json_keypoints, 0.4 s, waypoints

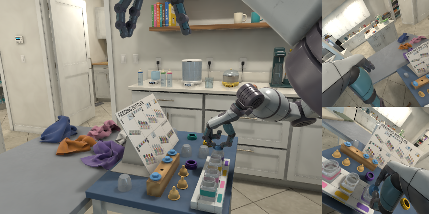R 590 -223 101, 1 1 -100, 100 -5 0, 8, tips 24 36 134, 27 74 136, 9 55 84. L 715 213 568, 0 0 -100, -100 0 0, 119, tips 22 14 152, 30 -130 154, 6 -130 154. Base. Camera 529 785 535, 29 -93 -25, -96 -29 -2
{"right": {"points": [589.3, -223.6, 221.0, 576.0, -221.9, 101.0, 603.9, -223.1, 101.1], "thumb": [24.3, 36.2, 133.6], "index": [26.6, 73.9, 135.7], "middle": [8.8, 55.1, 84.0]}, "left": {"points": [715.4, 213.0, 687.6, 645.8, 213.0, 567.6, 784.8, 213.1, 567.6], "thumb": [21.6, 13.5, 151.9], "index": [29.9, -129.7, 153.6], "middle": [5.8, -130.2, 154.5]}, "base": [0.0, 0.0, 0.000]}

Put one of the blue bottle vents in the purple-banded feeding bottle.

{"right": {"points": [589.0, -224.4, 221.0, 574.3, -222.7, 101.0, 604.8, -224.1, 101.1], "thumb": [24.3, 33.8, 133.9], "index": [26.6, 76.0, 135.7], "middle": [8.8, 55.2, 83.4]}, "left": {"points": [715.6, 213.0, 687.5, 646.0, 212.9, 567.6, 785.0, 213.1, 567.5]}, "base": [-0.1, 0.1, 0.000]}
